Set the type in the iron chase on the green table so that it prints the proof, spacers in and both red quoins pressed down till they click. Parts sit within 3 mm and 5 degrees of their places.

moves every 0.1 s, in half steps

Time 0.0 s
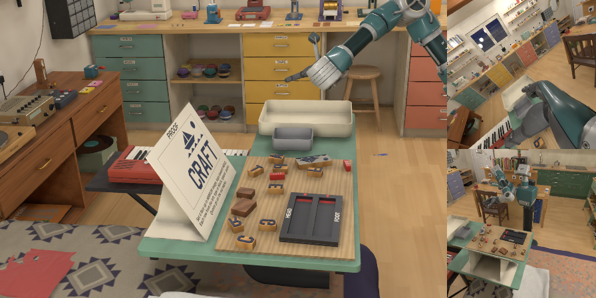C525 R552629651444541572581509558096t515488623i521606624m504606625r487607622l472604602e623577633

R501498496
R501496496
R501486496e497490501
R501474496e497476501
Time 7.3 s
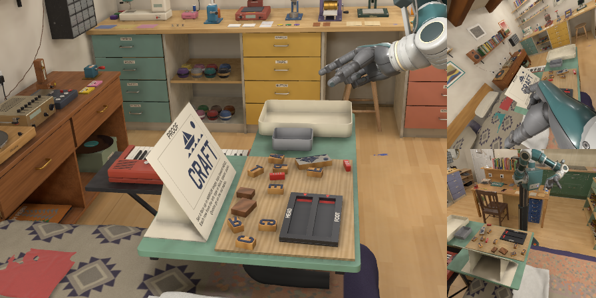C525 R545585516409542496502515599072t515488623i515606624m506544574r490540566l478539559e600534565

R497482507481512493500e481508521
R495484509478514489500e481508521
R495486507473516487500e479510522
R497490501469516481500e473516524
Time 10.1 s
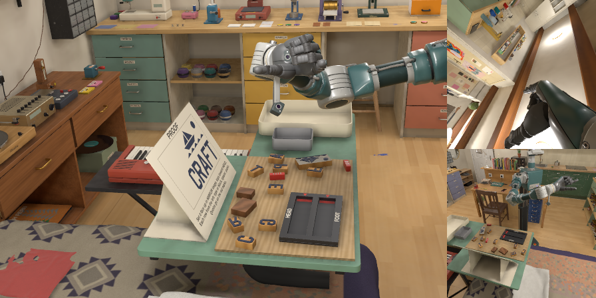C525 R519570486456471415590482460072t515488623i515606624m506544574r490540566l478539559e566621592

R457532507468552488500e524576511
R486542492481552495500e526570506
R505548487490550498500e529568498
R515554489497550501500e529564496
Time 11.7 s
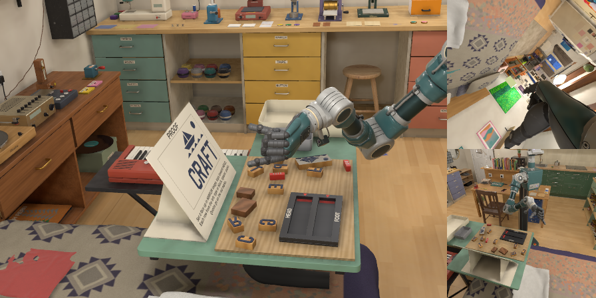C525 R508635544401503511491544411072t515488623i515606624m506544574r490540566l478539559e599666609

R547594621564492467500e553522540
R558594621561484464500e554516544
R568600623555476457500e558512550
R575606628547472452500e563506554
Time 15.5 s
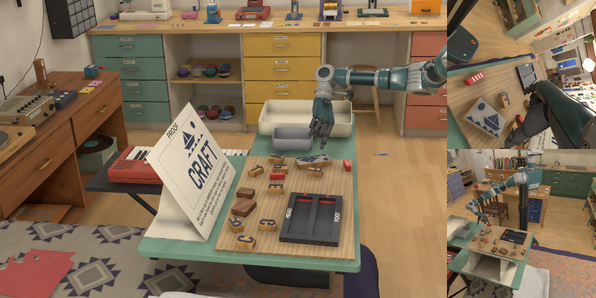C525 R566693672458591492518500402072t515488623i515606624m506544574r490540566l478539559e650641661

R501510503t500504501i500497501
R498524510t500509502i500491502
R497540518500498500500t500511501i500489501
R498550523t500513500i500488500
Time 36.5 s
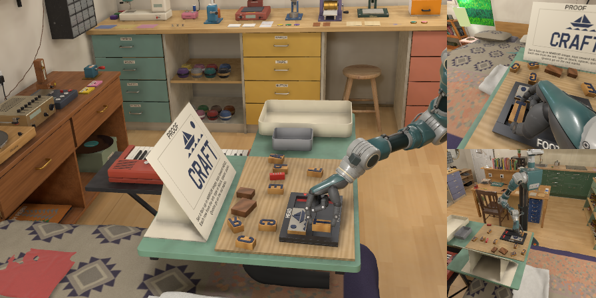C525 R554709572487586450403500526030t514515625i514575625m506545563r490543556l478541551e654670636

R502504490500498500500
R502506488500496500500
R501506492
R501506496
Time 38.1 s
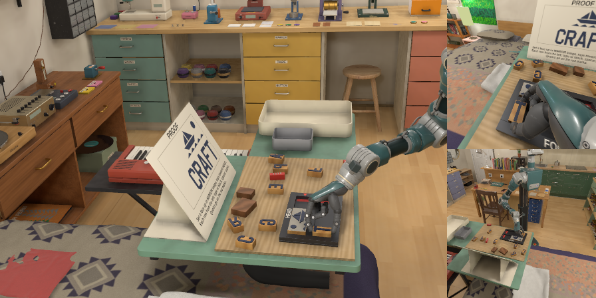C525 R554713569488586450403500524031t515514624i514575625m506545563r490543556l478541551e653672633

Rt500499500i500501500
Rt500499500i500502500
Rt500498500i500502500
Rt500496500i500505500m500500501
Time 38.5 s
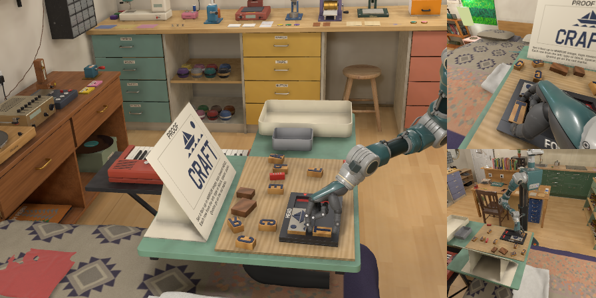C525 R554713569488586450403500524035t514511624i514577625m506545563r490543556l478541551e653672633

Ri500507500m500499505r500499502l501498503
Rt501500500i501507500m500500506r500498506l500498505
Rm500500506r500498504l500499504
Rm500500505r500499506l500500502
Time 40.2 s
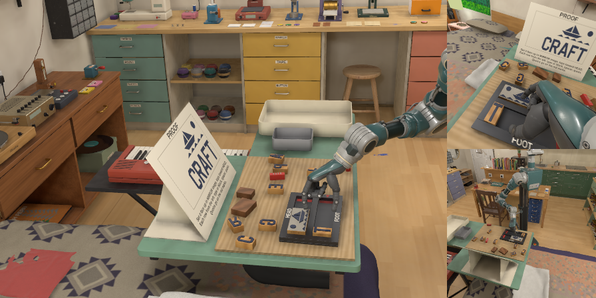C525 R555703586492595468404500527041t515508624i515586625m506543574r490540566l479539559e651665642

R512500612540504490500
R510500611541504488500e494448549
R510500611542504486500e491448546
R510500611542504486500e493452540
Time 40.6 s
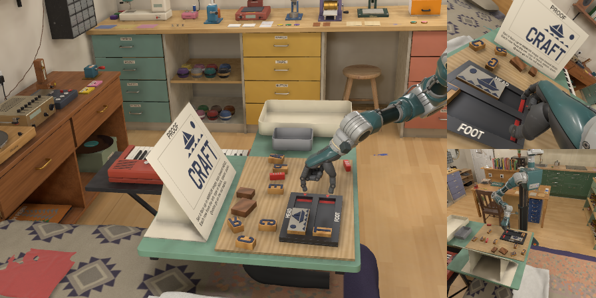C525 R557703611500600497404500530041t515508624i515586625m506543574r490540566l479539559e651655652

R510502611541504488500e495458535
R510502613541504488500e495458530
R510502613540506486500e492460527
R510502611540506486500e491464522
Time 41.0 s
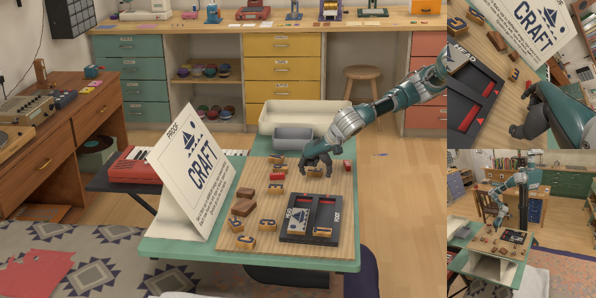C525 R560703637509596526406500533041t515508624i515586625m506543574r490540566l479539559e650646659

R511502609540504486500e490468520
R509502604539504487500e489470517
R509510583530504488500
R505516558523502492500
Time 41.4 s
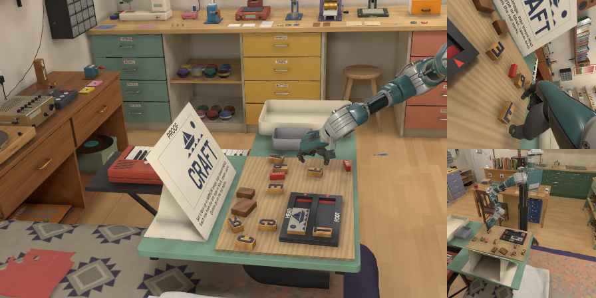C525 R561704657519586547407501536041t515508624i515586625m506543574r490540566l479539559e648640662

R504520529
R502520507504500500500
R501514498
hold
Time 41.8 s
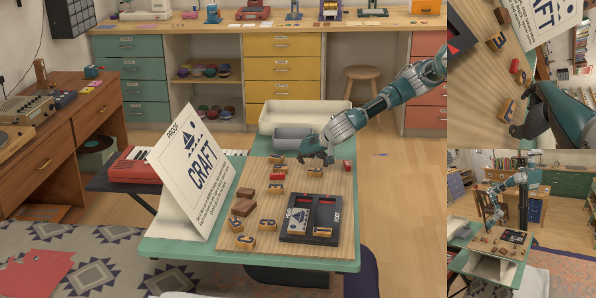C525 R562708660520584551407500536041t515508624i515586625m506543574r490540566l479539559e647641662

hold
hold
R504502495
R505506493500502500500
R503514493
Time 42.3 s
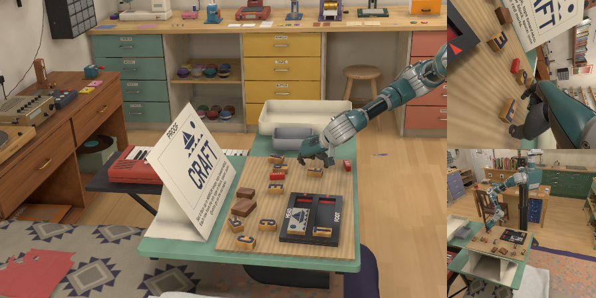C525 R562709659520584550407500537041t515508624i515586625m506543574r490540566l479539559e647641661

R502522494
R502524494e491506496
R501520496
R501514498
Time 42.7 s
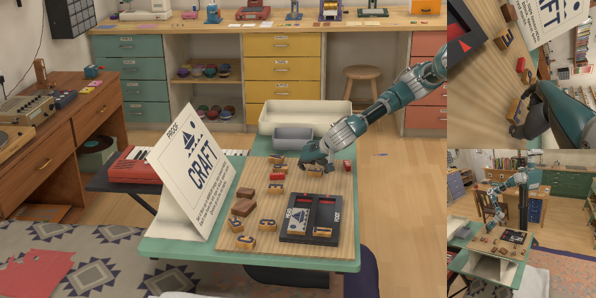C525 R562714659520584551407500537041t515508624i515586625m506543574r490540566l479539559e646643660

R501508498
hold
R501500498
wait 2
Rt500505500i500494500
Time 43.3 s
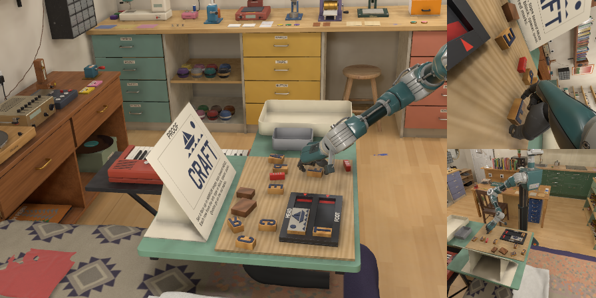C525 R562714659520584550407500537041t515509624i515585625m506543574r490540566l479539559e646643660

Rt500510500i500488500
Rt500511500
Rt500504500i500496500
Rt501510498i501490498m500500497r500500497l500500498
Rt501518497i502482497
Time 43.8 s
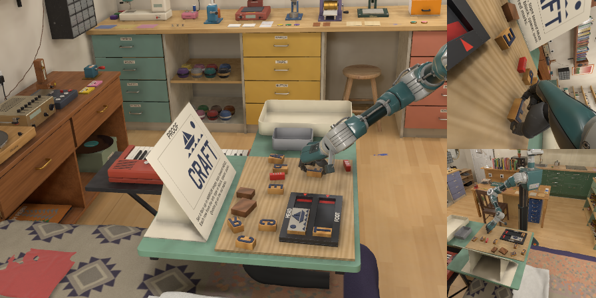C525 R562714659520584550407500537030t515515625i515577625m506543573r490540565l479539559e646643660

Rt501519497i502482497m500500497r500500497l501500497
Rt501521496i502479496m500500497r500500497
Rm500500497r500500497l501501498
Rm500500497r500500497l500501498
Rm500500497r500500497l500500498
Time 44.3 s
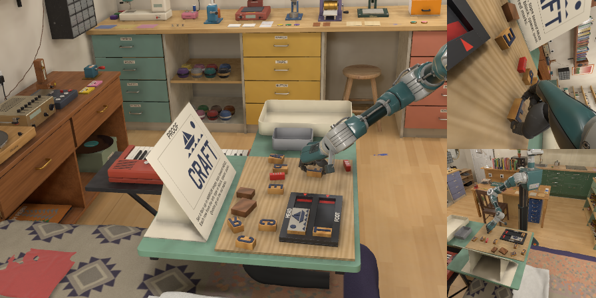C525 R562714659520584550407500537028t515516624i515576625m506543567r490540560l479540554e646643660

R501494498m500500497l500500498
R501482498m500500497r500501498l500501498
R501468496500498500500
R502454494500494500500m500501498r500501498l500501498
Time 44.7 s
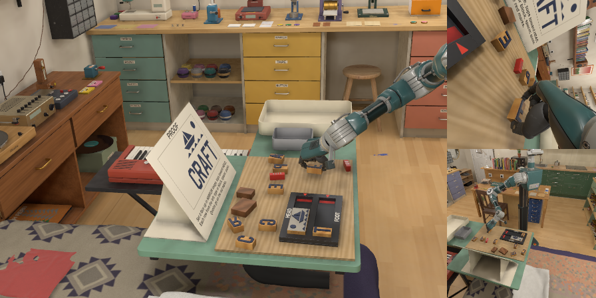C525 R562710659519584550407500536028t515516624i515576625m506544564r490541558l479541552e647642661

R503452482500482500500
R502462462500460500500e536488506
R502476445500440500500m500501499r499502499e562512490
R505488438501428503500e579524479
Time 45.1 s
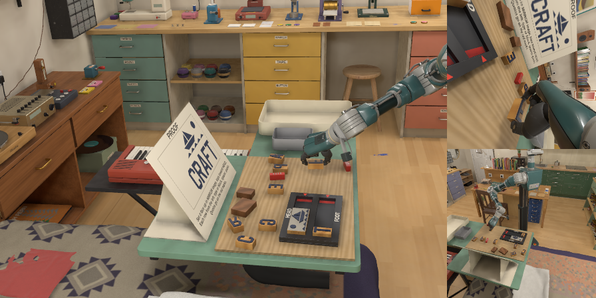C525 R562703650503584554400501504029t515516624i515576625m506545563r490542556l478541551e655640662

R505496433501424503500e575520478
R503500432499420502500e560506485
R501498432499420502500e541488499
R500498434499420504500e518468515
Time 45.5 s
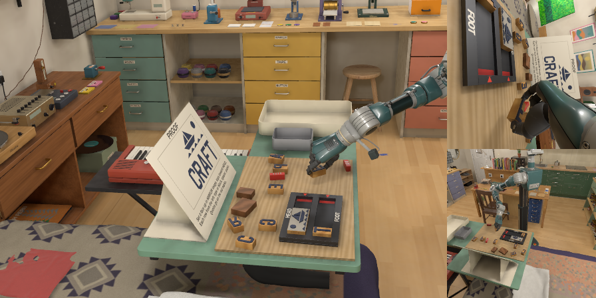C525 R561703636473584548414501449029t515516624i515576625m506545562r490543556l478542551e667642658

R501498438497424503500e491448529
R499498446497432501500e466434538
R499498452500440500500e451434537
R498500456500444500500e453452527
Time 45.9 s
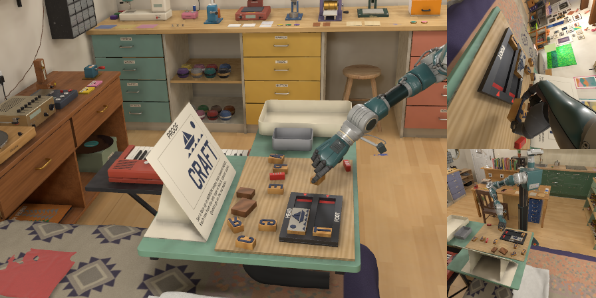C525 R561703624454584529448501415029t515516624i515576625m506545562r490543556l478542551e663631665

R497500458499448502500e460474514
R497498458499450502500e460484510
R498500456500448500500e461496506
R497500452500442500500e471532491
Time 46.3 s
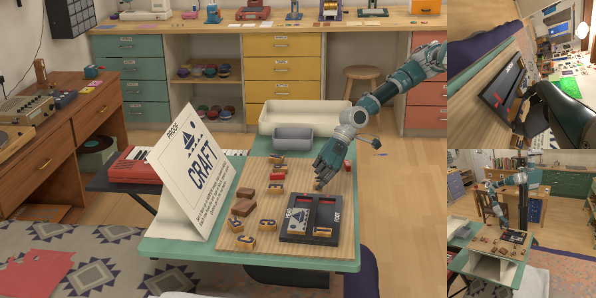C525 R560703615447584510483501401029t515516624i515576625m506545562r490543556l478542551e656628667

R496498443497436501500e482570474
R497498437497430501500e471582465
R496498432497424501500e435554475
R495500431498420499500
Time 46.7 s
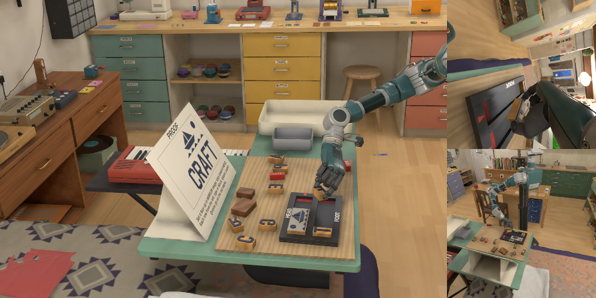C525 R559703602448584481534500406029t515516624i515576625m506545562r490543556l478542551e649640662

R492500432500418500500
R493500431500418500500
R493500431499420502500
R493498435499424502500
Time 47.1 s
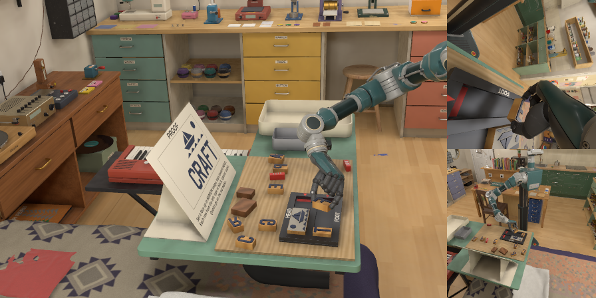C525 R558703587467584456580500440029t515516624i515576625m506545562r490543556l478542551e624641657

R496498438500430500500
R496504449500442500500
R496512462499456502500
R501518477499476502500
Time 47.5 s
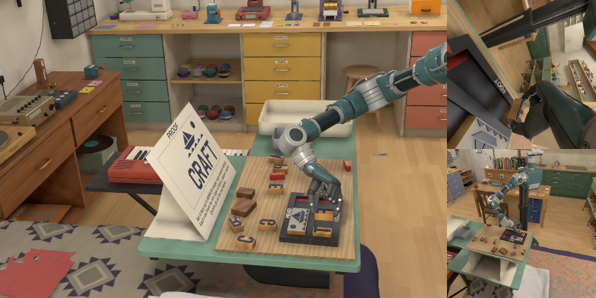C525 R557705578486584447597500475029t515516624i515576625m506545562r490543556l478542551e608645646

R504520491500492500500
R504514500
R503506499
hold
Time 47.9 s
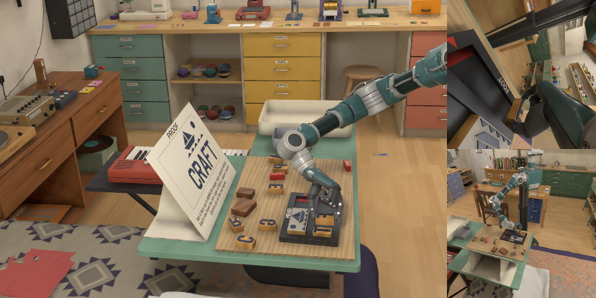C525 R557708577487584447597500476029t515516624i515576625m506545562r490543556l478542551e607648644

hold
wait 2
R504498501
hold
R504496500
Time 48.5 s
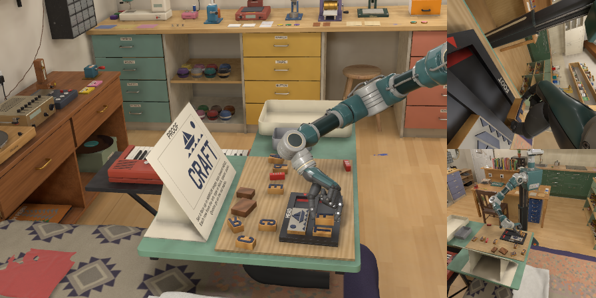C525 R557708578487584447597500476029t515516624i515576625m506545562r490543556l478542551e607648644

hold
hold
hold
R502502501
R500504500500498500500
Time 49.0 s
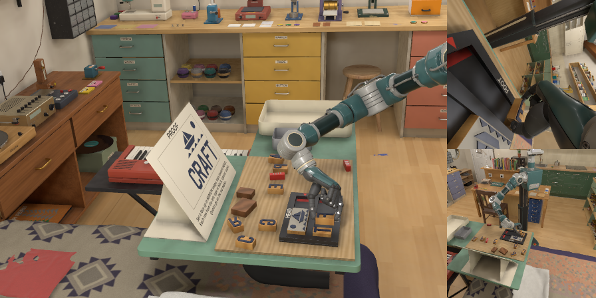C525 R557708578487584447597500476029t515516624i515576625m506545562r490543556l478542551e607648644

R498508499
R498508499
R497508501
R498508499
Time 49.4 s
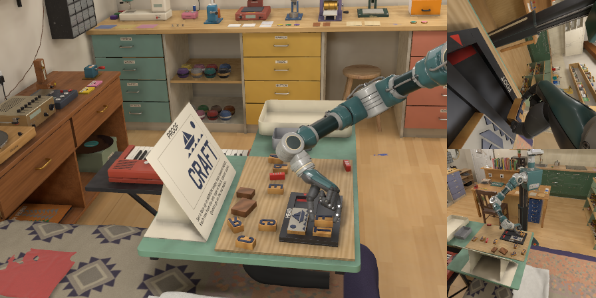C525 R556710578488584447597499477029t515516624i515576625m506545562r490543556l478542551e606649642

R500506500
R503506499
R503506499
R503508497
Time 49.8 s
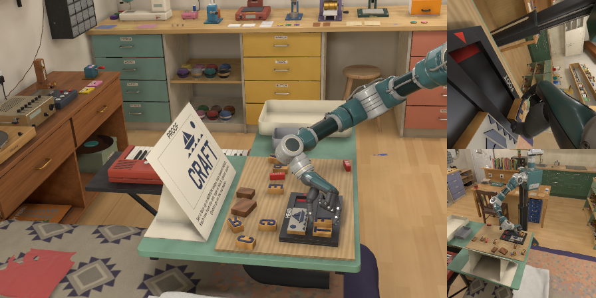C525 R556711578488584447597499477029t515516624i515576625m506545562r490543556l478542551e606650642

R503508497
R501504496
R500500494
R502500494
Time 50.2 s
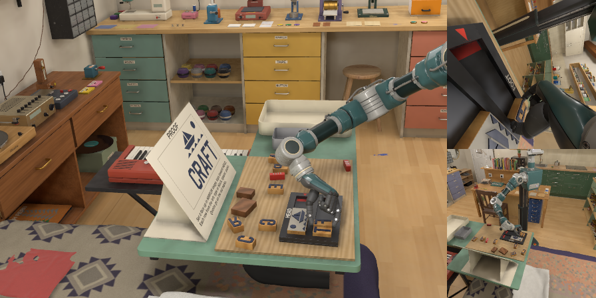C525 R556713577488584447597499477029t515516624i515576625m506545562r490543556l478542551e606650641

R501502496
R503502497
hold
hold
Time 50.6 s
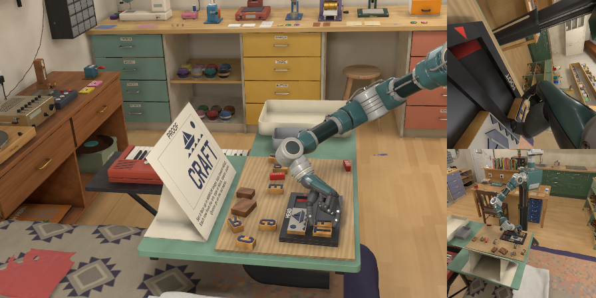C525 R556713577487584447597500476029t515516624i515576625m506545562r490543556l478542551e606651640

Rt500517497i502483497
Rt500506499i501493499
Rt500499500i500501500
Rt500499500
Rt500499500i500502500
Rt501498500i500502500
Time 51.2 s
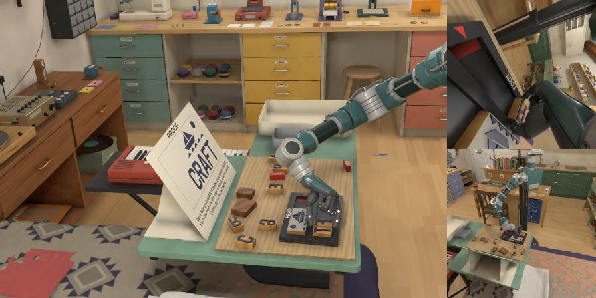C525 R556713577487584447597500476033t515514624i515579625m506545562r490543556l478542551e606651640

Rt501496500i500504500
Rt501495500i500503500
hold
R502500501t501497500
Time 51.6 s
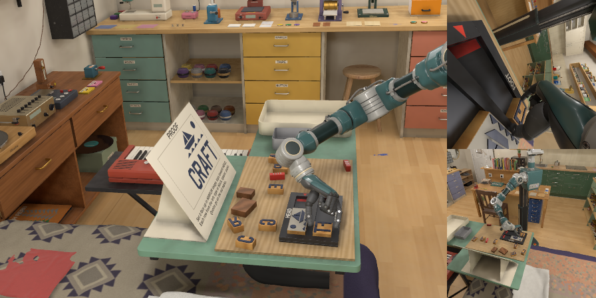C525 R556713577488584447597500477038t514510624i515582625m506545562r490543556l478542551e606651640

hold
hold
R503488499t502496500i500502500m500499502r500499502l500499501e494490504
R502476501t502495500i500503500m500498507r500498504l500499504
R499462508502506501500m500498507r500499503l501498504
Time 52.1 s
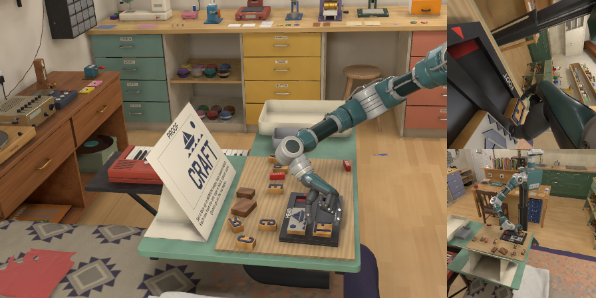C525 R556711577488584447597500477040t516509624i515584625m506544565r490542558l478541552e605649641

R499458519504516500500m500499507r500499506l501499505
R496464543510536495500t499500500m500500505l500500502
R493480568514556491500t499502500m500501504r500500504l500500502
R489490584517568489500r500500502l500500502
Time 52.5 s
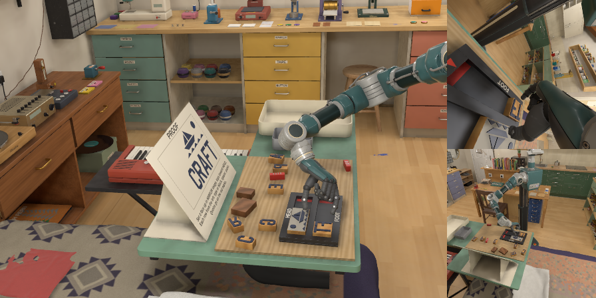C525 R554704585478588457589500454042t515507624i515585625m506543573r490541564l478540557e610641651

R487496589518574488500r500500502
R484498590517576483500l500500502
R482498592514578482500l501500501
R482498592512578481500
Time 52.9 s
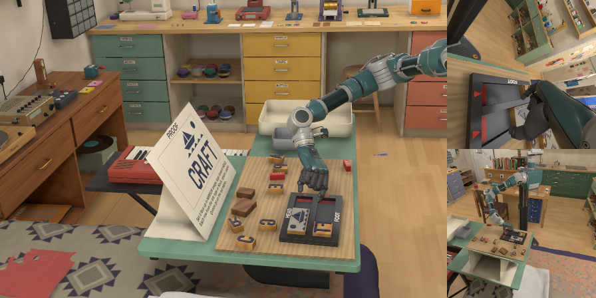C525 R550704605471594482551500414042t515508624i515585625m506544574r490541566l478539559e620632660

R483500592509576478500e540486520
R482498592507576477500e530486516
R480498591502576477500e525490512
R479500593500576478500e522492509
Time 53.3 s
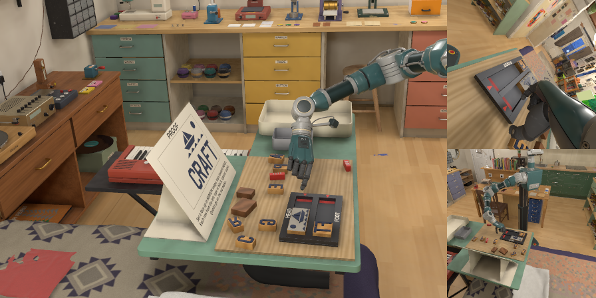C525 R546704625482598500497499400042t515508624i515585625m506544574r490541566l479540559e628630664

R479500593498576478500e515494506
R479500593493578478500e511494504
R478500595491578479500e507496503
R480500595488576482500e504498501
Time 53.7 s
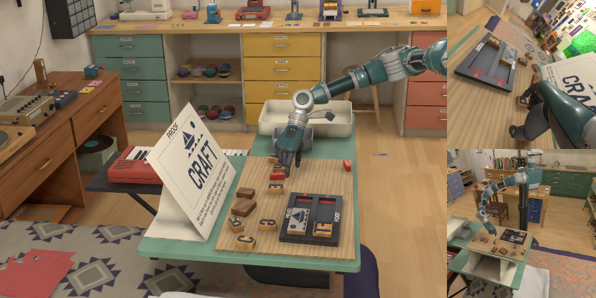C525 R541704645498600501443500418042t515508624i515585625m506544574r490541566l479540559e631628665

R482498596487576484500e502498501
R482498596484576485500e496500499
R483500594483576489500e494502498
R482500596481576493500e491504496
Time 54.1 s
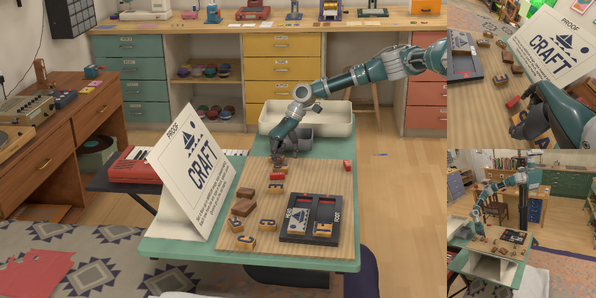C525 R537704665505599487408500461042t515508624i515585625m506544574r490541566l479540559e631628665

R484500597481576495500e489504496
R485500593480576496500e485506494
R488502586481572499500e483510493
R491510567484558502500e482514491
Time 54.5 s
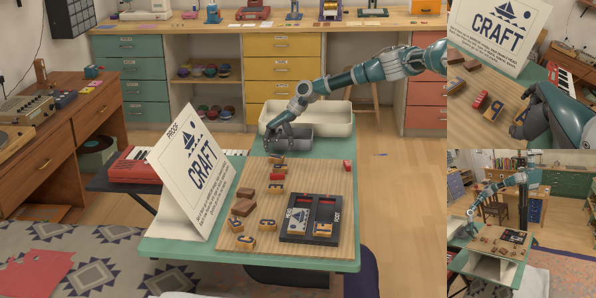C525 R534704685496596471401501514042t515508624i515585625m506544574r490541566l479540559e630628665

R493516545490540503500
R496520522497520501500
R499518504500508500500
R502512494
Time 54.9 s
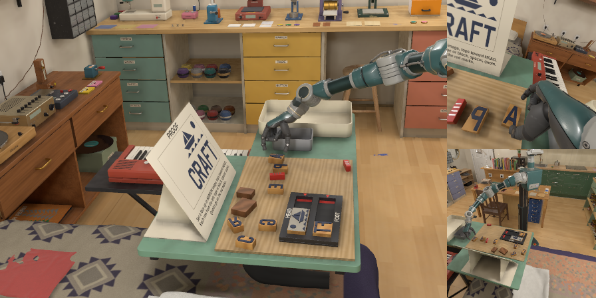C525 R532708692489594467406500533042t515508624i515585625m506544574r490541566l479540559e627631663

hold
hold
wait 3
R502496494
hold
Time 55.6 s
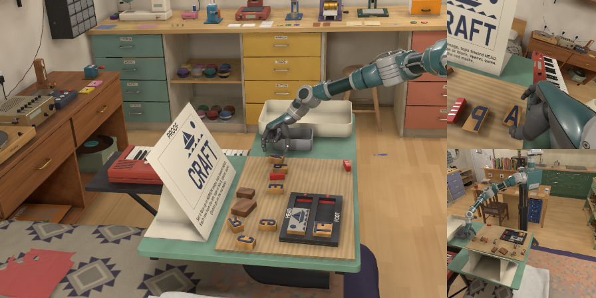C525 R532709692489594468406500533042t515508624i515585625m506544574r490541566l479540559e627631663

R504496495
hold
hold
R503500493499498502500
